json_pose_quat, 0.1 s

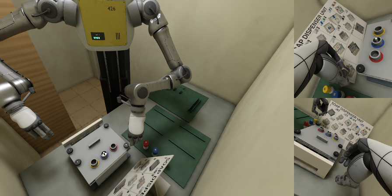R 494 -300 185, 5 21 -98, 78 60 17, 33, tips 15 26 134, 25 76 135, 6 75 135, -11 43 71. L 584 87 171, 0 1 -100, -98 19 1, 0, tips 18 -42 122, 19 -60 123, 7 -48 68, -11 -46 61. Base. Camera 923 49 752, -72 18 -67, 19 98 6
{"right": {"position": [0.494, -0.300, 0.185], "rotation": [0.024, -0.433, -0.895, -0.108], "gripper": 0.033, "thumb": [0.015, 0.026, 0.134], "index": [0.025, 0.076, 0.135], "middle": [0.006, 0.075, 0.135], "ring": [-0.011, 0.043, 0.071]}, "left": {"position": [0.584, 0.087, 0.171], "rotation": [0.001, -0.636, 0.772, 0.005], "gripper": 0.000, "thumb": [0.018, -0.042, 0.122], "index": [0.019, -0.060, 0.123], "middle": [0.007, -0.048, 0.068], "ring": [-0.011, -0.046, 0.061]}, "base": [0.000, 0.000, 0.000]}

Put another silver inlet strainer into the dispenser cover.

{"right": {"position": [0.494, -0.301, 0.185], "thumb": [0.014, 0.026, 0.134], "ring": [-0.011, 0.044, 0.071]}, "left": {"position": [0.581, 0.023, 0.170], "rotation": [-0.001, -0.595, 0.804, 0.002], "thumb": [0.019, -0.048, 0.119], "index": [0.021, -0.054, 0.120], "ring": [-0.011, -0.045, 0.061]}}
